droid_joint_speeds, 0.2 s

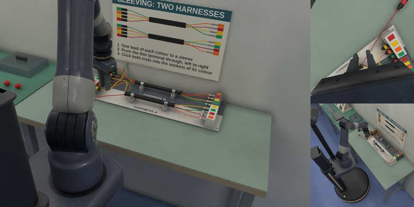R joints -25 32 93 -2 55 44, 451 174 94, 1 -3 -100, 31 95 -2, 25. Torso joints 456. Base. Camera -380 -430 691, 76 34 -55, 44 -89 6

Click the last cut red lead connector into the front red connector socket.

[-0.58, 0.17, -0.27, 0.06, 0.12, 1.88, 0.77, 0.000, 0.000, 0.000, 0.00]
